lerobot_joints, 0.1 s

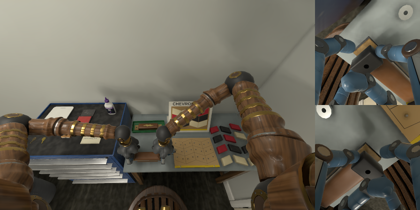R joints 24 89 -129 130 61 -62 -64, 395 -53 91, 0 0 -100, -100 4 0, 47, tips 0 -32 178, 43 0 178, 0 35 180, 25 0 114. L joints 50 78 -125 134 56 -75 -89, 405 156 92, -1 -1 -100, 100 -2 -1, 48, tips 0 32 178, 43 0 179, 0 -36 180, 26 0 113. Torso joints 443. Base. Camera 116 -3 888, 68 -4 -73, -6 -100 0
{"right_j1.pos": 23.6, "right_j2.pos": 89.1, "right_j3.pos": -129.2, "right_j4.pos": 130.2, "right_j5.pos": 61.4, "right_j6.pos": -62.0, "right_j7.pos": -63.7, "right_grip.pos": 24, "right_thumb_x.pos": 0.0, "right_thumb_y.pos": -31.7, "right_thumb_z.pos": 177.8, "right_index_x.pos": 42.5, "right_index_y.pos": 0.0, "right_index_z.pos": 178.4, "right_middle_x.pos": 0.1, "right_middle_y.pos": 34.6, "right_middle_z.pos": 179.6, "right_ring_x.pos": 25.5, "right_ring_y.pos": 0.2, "right_ring_z.pos": 113.5, "left_j1.pos": 50.4, "left_j2.pos": 77.8, "left_j3.pos": -124.7, "left_j4.pos": 134.0, "left_j5.pos": 56.4, "left_j6.pos": -74.9, "left_j7.pos": -89.3, "left_grip.pos": 25, "left_thumb_x.pos": 0.0, "left_thumb_y.pos": 32.1, "left_thumb_z.pos": 178.4, "left_index_x.pos": 42.5, "left_index_y.pos": 0.4, "left_index_z.pos": 178.5, "left_middle_x.pos": -0.3, "left_middle_y.pos": -35.7, "left_middle_z.pos": 179.9, "left_ring_x.pos": 25.7, "left_ring_y.pos": 0.0, "left_ring_z.pos": 113.5, "t1.pos": 443.3, "forward.pos": 0.0, "left.pos": 0.0, "turn_left.pos": 0.0}

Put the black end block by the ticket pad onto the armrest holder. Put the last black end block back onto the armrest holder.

{"right_j1.pos": 23.5, "right_j2.pos": 88.0, "right_j3.pos": -130.2, "right_j4.pos": 129.2, "right_j5.pos": 60.2, "right_j6.pos": -61.7, "right_j7.pos": -63.7, "right_grip.pos": 16, "right_thumb_x.pos": 0.0, "right_thumb_y.pos": -22.1, "right_thumb_z.pos": 173.4, "right_index_x.pos": 42.4, "right_index_y.pos": 0.0, "right_index_z.pos": 178.5, "right_middle_x.pos": 0.1, "right_middle_y.pos": 20.5, "right_middle_z.pos": 174.0, "right_ring_x.pos": 25.6, "right_ring_y.pos": 0.3, "right_ring_z.pos": 113.5, "left_j1.pos": 50.0, "left_j2.pos": 77.1, "left_j3.pos": -126.0, "left_j4.pos": 133.2, "left_j5.pos": 54.6, "left_j6.pos": -74.6, "left_j7.pos": -89.3, "left_grip.pos": 17, "left_thumb_x.pos": 0.0, "left_thumb_y.pos": 28.1, "left_thumb_z.pos": 177.1, "left_index_x.pos": 42.2, "left_index_y.pos": 0.4, "left_index_z.pos": 178.4, "left_middle_x.pos": -0.4, "left_middle_y.pos": -30.2, "left_middle_z.pos": 178.1, "left_ring_x.pos": 25.7, "left_ring_y.pos": 0.0, "left_ring_z.pos": 113.2, "t1.pos": 443.4, "forward.pos": 0.1, "left.pos": 0.0, "turn_left.pos": 0.0}
